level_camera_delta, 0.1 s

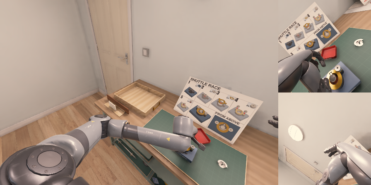R 443 277 195, -76 -16 62, 64 -8 76, 96, tips 17 -13 122, 29 106 124, 6 107 125, -18 107 121. L 261 544 325, -1 100 1, -76 0 -66, 20, tips 17 -21 108, 26 -71 109, 6 -44 75, -13 -40 67. Camera 1440, 0 57 82, 100 0 0

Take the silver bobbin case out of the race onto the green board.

R500500500 L500507499500500500501t500500499i500500501m500500501r500500501
